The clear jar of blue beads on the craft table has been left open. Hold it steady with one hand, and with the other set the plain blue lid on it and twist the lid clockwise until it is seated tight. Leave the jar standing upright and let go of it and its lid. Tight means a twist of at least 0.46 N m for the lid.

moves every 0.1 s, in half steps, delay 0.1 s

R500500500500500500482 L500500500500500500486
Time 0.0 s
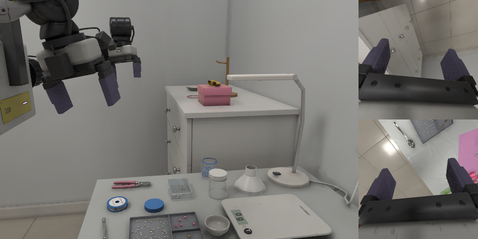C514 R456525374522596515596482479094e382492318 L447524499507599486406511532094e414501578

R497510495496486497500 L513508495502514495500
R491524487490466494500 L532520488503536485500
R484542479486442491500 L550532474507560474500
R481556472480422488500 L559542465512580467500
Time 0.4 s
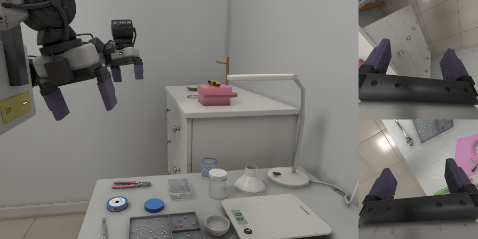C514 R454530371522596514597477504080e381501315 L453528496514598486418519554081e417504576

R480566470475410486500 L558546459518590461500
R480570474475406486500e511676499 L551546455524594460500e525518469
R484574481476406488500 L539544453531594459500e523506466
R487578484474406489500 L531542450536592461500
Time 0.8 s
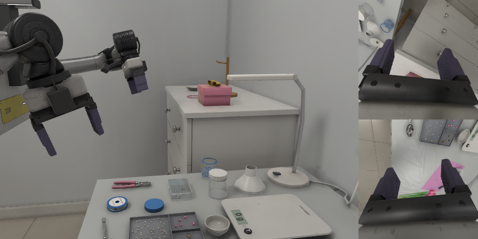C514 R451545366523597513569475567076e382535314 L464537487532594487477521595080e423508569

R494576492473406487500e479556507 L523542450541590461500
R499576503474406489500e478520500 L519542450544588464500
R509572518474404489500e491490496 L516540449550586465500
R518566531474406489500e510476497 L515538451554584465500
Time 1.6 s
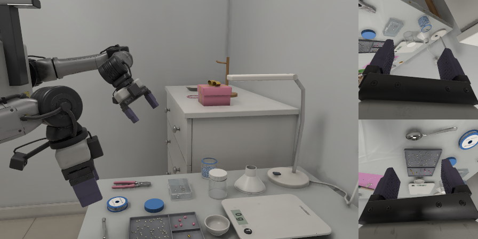C514 R455570373524597508454504589076e384537315 L470553468561579492570451552080e430506553

R528530544481430494500 L517532473552556478500
R533534555478414491500 L525538469562568472500e511474452
R536532560475406491500 L532542470568572471500e510472445
R538530559473406491500 L538542473573568471500e510474436
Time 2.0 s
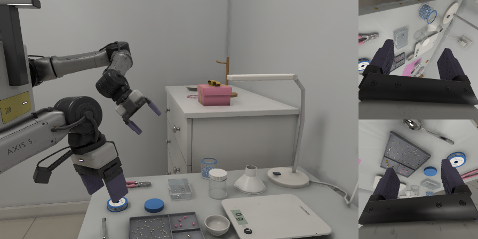C514 R461577384524597507413519546076e396552324 L475561462572569493568428491080e432501542

R539528561472406494500 L547546478576566472500e509480435
R539528561472406494500 L555546485578564473500e507482431
R537528562474406493500 L565550491581562474500
R536528560474406493500 L574550495581560474500e509516444
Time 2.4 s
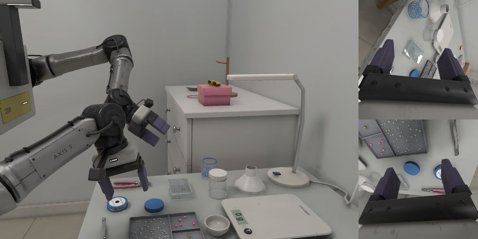C514 R470583397525597504406525476076e409560334 L487571459582557492533442425080e434498527

R536528560472406494500 L586554500583558473500e515564477
R535526559473410496500 L591554507578552473500e515588499
R528522549478426498500 L579546513563540478500e511584508
R518516534486448498500 L557532511544526484500e505562509
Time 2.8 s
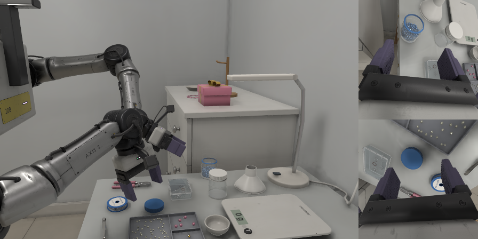C514 R477588409525597502441517421076e419562343 L505581459588546489492490401080e437512524

R508510516493474499500 L528518506520512492500e502532504
R502504504497492499500 L508506503e501512502
L501500502e500504504
hold
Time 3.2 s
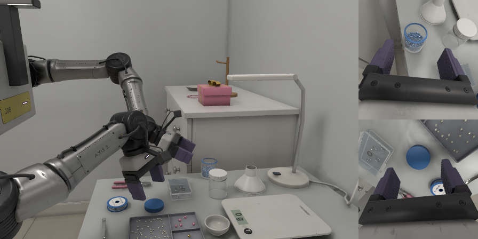C514 R478590411525597501451514414076e420562345 L509583460589543488487500401080e437517525

R503502501501500502490 L504504500499500498492
R507514501501500511500 L522514500500500491500e502538499
R510528502499500521500 L542524498498500483500e499568498
R511538503498500526500 L554534499496500479500e497580486
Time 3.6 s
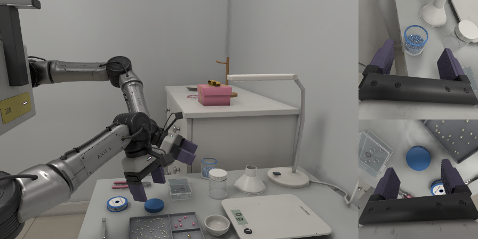C514 R479593411518598501450510414069e422563347 L513586459592538488487500401072e437524525

R509540504499500528500 L554536499497500477500
R505538502499500523500 L546534497498500479500
R500532500498500517500 L534526496498500483500e489560479
R499522498 L521518498498500488500e491548487
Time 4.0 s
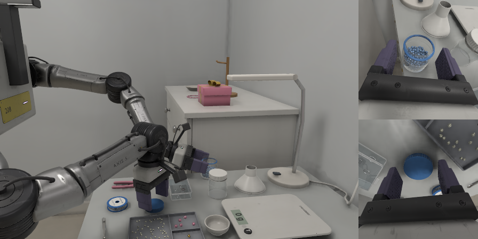C514 R481601412501600500449500414066e425565352 L523593459596524487487500401072e435538519

R500514500 L512512501498500492500e493534495
L506504499e496518497
hold
hold
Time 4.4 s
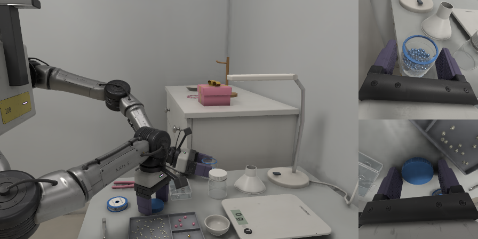C514 R481602412500600500449500414066e425566353 L525595459597521487487500401072e434543518

R500500500500500500474 L500500500500500500470
hold
hold
hold
hold
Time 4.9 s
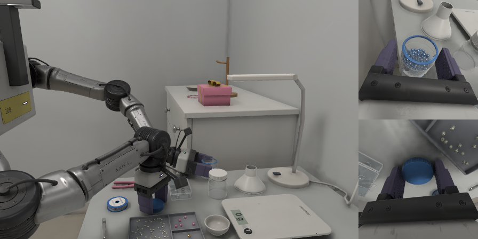C514 R481602412500600500449500414052e425566353 L525595459597521487487500401062e434543518

hold
hold
R503488501
R503468501
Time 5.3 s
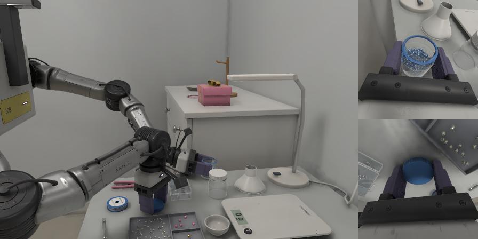C514 R480602412500600500449500414051e425565353 L525595459597521487487500401053e434543518

R512444510500494500500
R524426519500484500500e538456516
R541424535500474500500e553440529
R553434547500470500500e558436542
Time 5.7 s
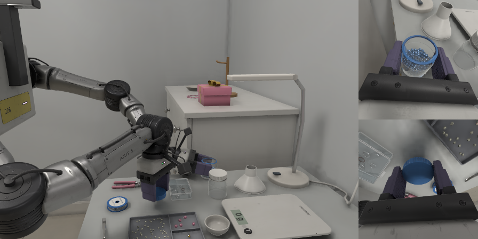C514 R484590415500600500456500410051e432557356 L525595459597521487487500401053e434543518

R560450559500468500500e555450559
R564462566500466500500e552462574
R564476571500466500500
R565484572502466499500
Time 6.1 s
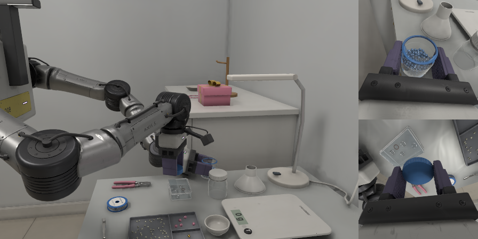C514 R497580427499600500479500402051e444548371 L525595459597521487487500401053e434543518

R564490575502466499500
R562496576499466498500
R560502577499468498500
R561508579501470497500
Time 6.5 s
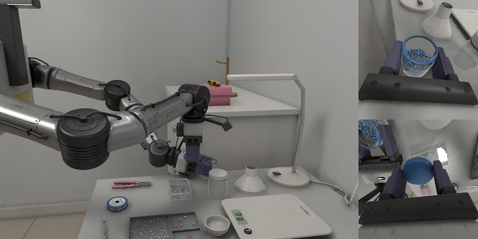C514 R511578443499600500504500400051e451542392 L525595459597521487487500401053e434543518

R553514572501480497500
R542518559499492498500
R531522542
R520524526
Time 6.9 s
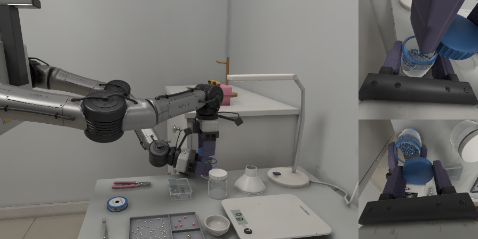C514 R521580457499600500516500401051e452536415 L525595459597521487487500401053e434543518

R508520512
R502510504
hold
hold
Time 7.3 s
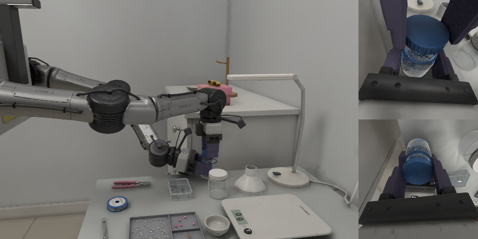C514 R523583459500600500516500401051e452536420 L525595459597521487487500401053e434543518

R500502500
R500506500
R499510498
R497512499
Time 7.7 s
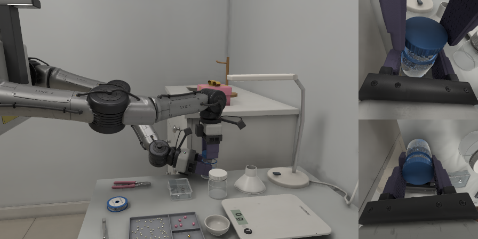C514 R523584459500600500516500401051e452537420 L525595459597521487487500401053e434543518

R500512500
R500512500
R500510500
R500506500
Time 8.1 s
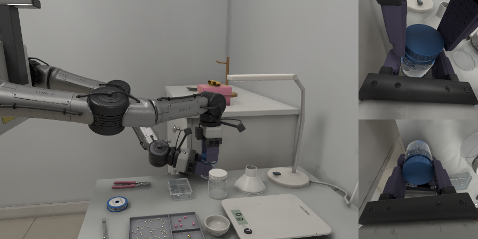C514 R523587459500600500516500401051e451538420 L525595459597521487487500401053e434543518

hold
hold
R500502500500528500500
R500502500500560500500
R500502500500582500500
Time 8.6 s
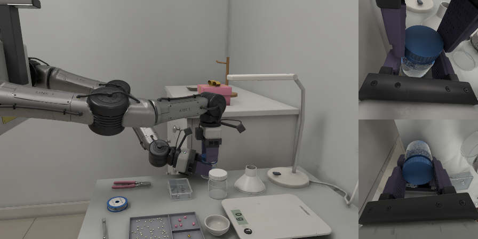C514 R523587459500600500502500400051e451538420 L525595459597521487487500401053e434543518

R500502500500594500500
R500502500500602500500
R500502500500602500500
R500502500500602500500
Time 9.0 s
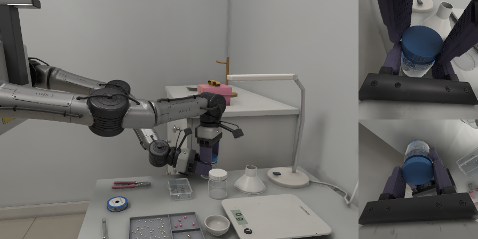C514 R523587459500600500437500422051e451539421 L525595459597521487487500401053e434543518

R500502500500602500500
R500502500500602500500e500500500
R499502498500602500500
R499502498500602500500
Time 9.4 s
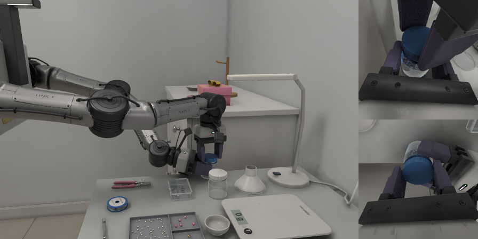C514 R523587459500600500401500486051e451539421 L525595459597521487487500401053e434543518

R500502500500600500500
R500502500500600500500
R500502500500600500500
R500502500500586500500
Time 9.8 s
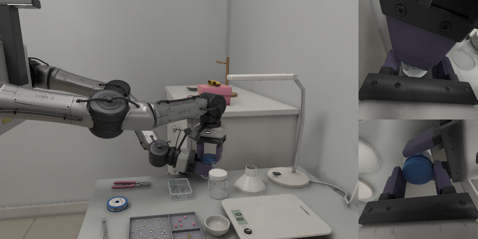C514 R523587459500600500417500556051e451540421 L525595459597521487487500401053e434543518

R500502500500566500500
R500502500500538500500
hold
hold
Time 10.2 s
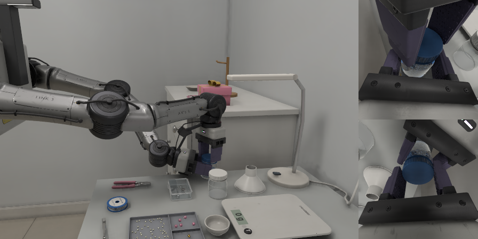C514 R523587459500600500447500585051e450541422 L525595459597521487487500401053e434543518

hold
R498502501500498500510
hold
hold
hold
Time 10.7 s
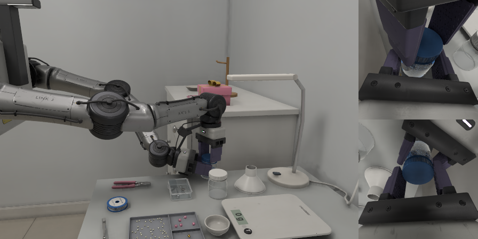C514 R523587459500600500446500584057e450541422 L525595459597521487487500401053e434543518

hold
hold
R502498499500480500500
R502498499500444500500e502490495
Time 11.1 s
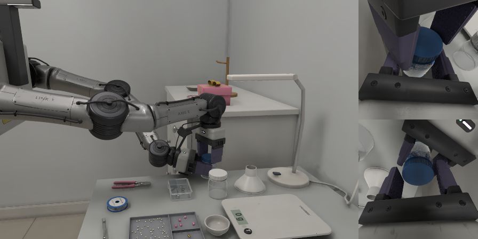C514 R523587459500600500442500581061e450541422 L525595459597521487487500401053e434543518

R500498500500416500500
R500498500500404500500
R500500500500398500500
R500500500500398500500
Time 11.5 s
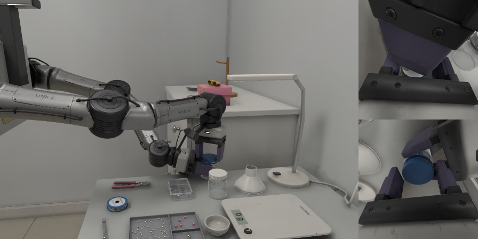C514 R523587459500600500404500527061e451540421 L525595459597521487487500401053e434543518

R500500500500398500500
R500500500500398500500
R502500499500398500500
R502498499500398500500
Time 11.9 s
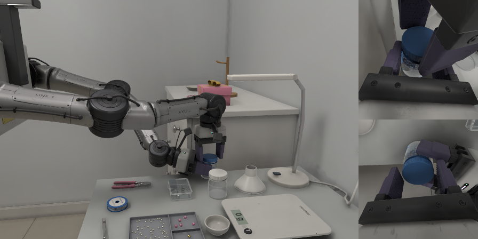C514 R523587459500600500411500454061e451539421 L525595459597521487487500401053e434543518

R500498500500400500500
R500500500500404500500
R500500500500426500500
R500500500500464500500
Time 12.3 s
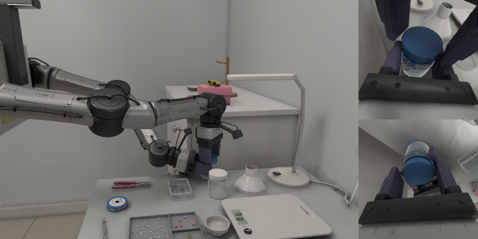C514 R523587459500600500459500409061e451539421 L525595459597521487487500401053e434543518

R500500500
R500500500500500500500
hold
R500500500500500500479
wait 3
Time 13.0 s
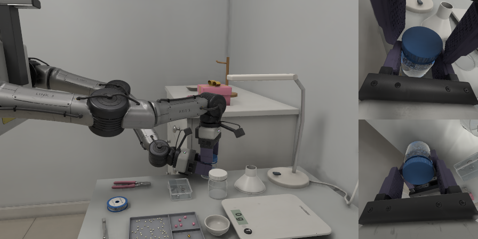C514 R523587459500600500463500407061e451539421 L525595459597521487487500401053e434543518

hold
hold
hold
hold
R500500500500516500500
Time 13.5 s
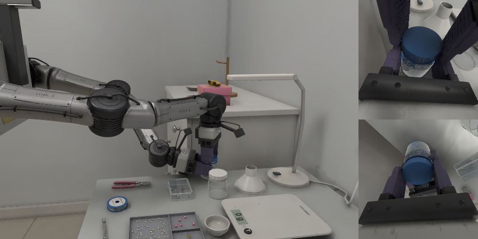C514 R523587459500600500463500407052e451539421 L525595459597521487487500401053e434543518

R500500500500546500500
R500500500500574500500e501496497
R500500500500594500500
R500502500500604500500
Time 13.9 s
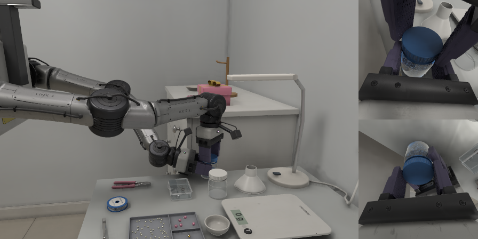C514 R523587459500600500430500428052e451538420 L525595459597521487487500401053e434543518

R500502500500608500500
R500502500500608500500
R500502500500606500500
R500502500500600500500
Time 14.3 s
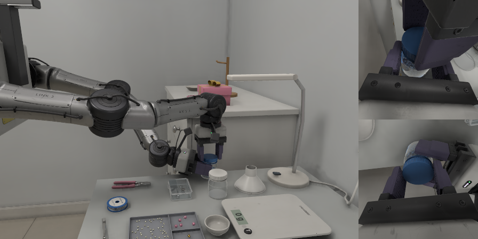C514 R523587459500600500400500499052e451540421 L525595459597521487487500401053e434543518

R500502500500590500500
R500502500500578500500
R500500500500566500500
R500500500500554500500
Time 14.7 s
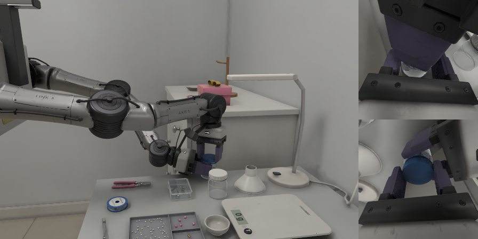C514 R523587459500600500418500557052e451540421 L525595459597521486485500401053e434543518

R500500500500542500500
R501500502500528500500
R501500502500516500500
hold
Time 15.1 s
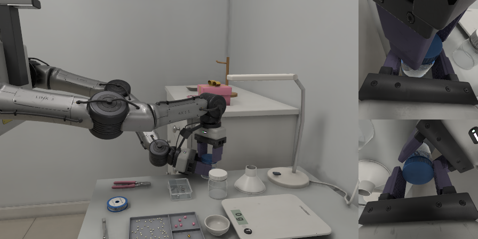C514 R523587459500600500432500574052e451541422 L525595459597521484484500401053e434543519

hold
R500500500502508499519 L500500500500492500517
hold
hold
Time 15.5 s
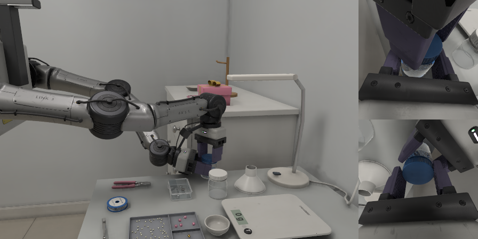C514 R523587459500600500433500574053e451541421 L525595459596521484483500401053e434543519

hold
R500500500500502500500
L501498502
R500498500 L496498502
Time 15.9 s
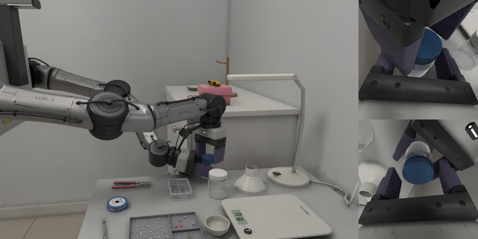C514 R523587459500600500435500576071e451541421 L525595459597521487486500401070e434543518

R498480496 L482494505
R494462492e507490469 L466490504
R487452484503500492500 L455482505
R480454474505500484500 L451478505501500502500
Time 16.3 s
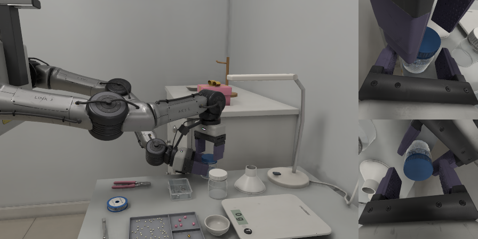C514 R522582458501600500435500576071e452541414 L520593460597521487487500401070e435540523

R473458465506500481500 L446476505500500504500
R464460456509500478500 L440468506500500509500
R456460446511500474500 L437458508501500511500
R456468446509500475500 L444458509501500511500e501448533
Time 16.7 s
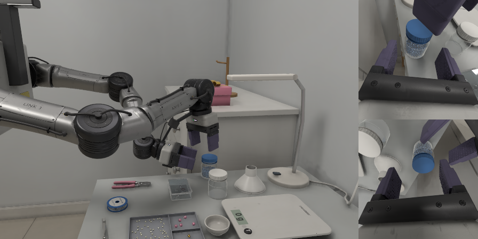C514 R516573450517598505436507576071e449549391 L508587461596525487487500401070e436532533

R463478454508500480500 L455464505501500511500
R477490474505500488500 L477476503
hold
L501498502
